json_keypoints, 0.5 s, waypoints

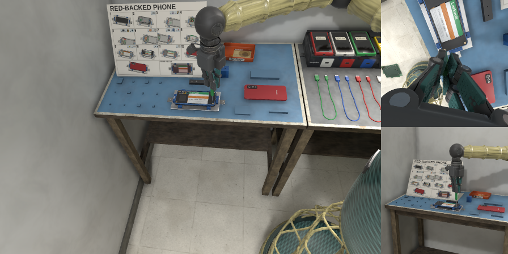R 709 -54 959, 0 0 -100, -1 -100 0, 6. Base. Camera 271 425 1585, 46 -37 -81, -72 -69 -9
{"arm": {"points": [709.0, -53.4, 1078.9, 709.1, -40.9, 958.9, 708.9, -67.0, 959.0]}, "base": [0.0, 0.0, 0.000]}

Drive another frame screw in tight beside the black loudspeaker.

{"arm": {"points": [709.1, -53.8, 1070.7, 713.7, -45.4, 950.7, 704.6, -63.3, 950.8]}}
